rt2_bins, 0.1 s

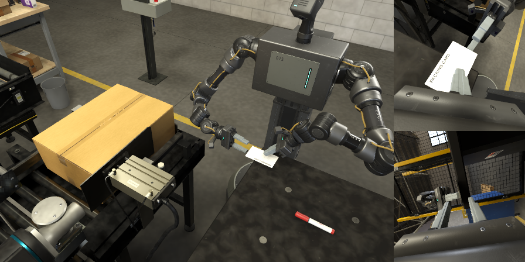R 417 -59 953, 14 99 0, 0 0 -100, 43. L 415 44 966, 17 -61 -77, -96 -28 0, 0. Camera 1334 270 1888, -63 -41 -66, -54 84 0

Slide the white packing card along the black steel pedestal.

0 129 132 128 128 128 128 176 130 133 140 123 127 128 162
